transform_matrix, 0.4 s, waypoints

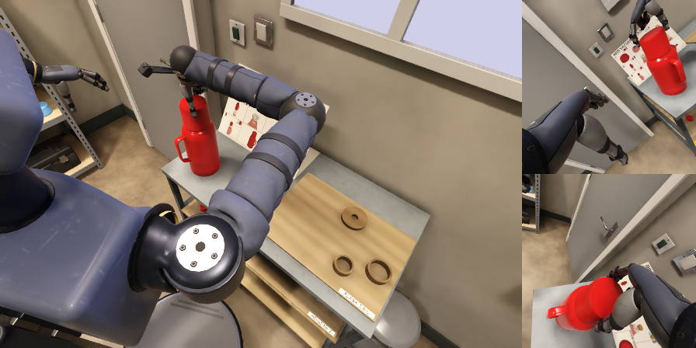R 578 31 298, 1 1 -100, 93 37 1, 82, tips 11 -2 124, 24 95 126, 6 96 124, -10 43 56, -22 42 51. L 526 361 293, 22 -15 -97, -79 55 -26, 96, tips 15 12 123, 21 -106 124, 4 -106 125, -13 -107 122, -28 -104 102. Camera -62 -322 817, 62 12 -78, 23 -97 3
right matrix: -0.371 0.929 0.007 0.578 0.929 0.371 0.010 0.031 0.007 0.010 -1.000 0.298; gripper: 0.082; thumb: 0.011 -0.002 0.124; index: 0.024 0.095 0.126; middle: 0.006 0.096 0.124; ring: -0.010 0.043 0.056; little: -0.022 0.042 0.051
left matrix: -0.571 -0.792 0.215 0.526 -0.821 0.552 -0.146 0.361 -0.003 -0.260 -0.966 0.293; gripper: 0.096; thumb: 0.015 0.012 0.123; index: 0.021 -0.106 0.124; middle: 0.004 -0.106 0.125; ring: -0.013 -0.107 0.122; little: -0.028 -0.104 0.102

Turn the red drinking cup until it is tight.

right matrix: 0.389 0.921 -0.001 0.580 0.921 -0.389 0.002 0.030 0.001 -0.002 -1.000 0.280; gripper: 0.067; thumb: 0.017 0.042 0.121; index: 0.022 0.073 0.127; middle: 0.006 0.074 0.123; ring: -0.011 0.043 0.055; little: -0.021 0.041 0.051
left matrix: -0.571 -0.793 0.213 0.529 -0.821 0.552 -0.147 0.362 -0.001 -0.258 -0.966 0.291
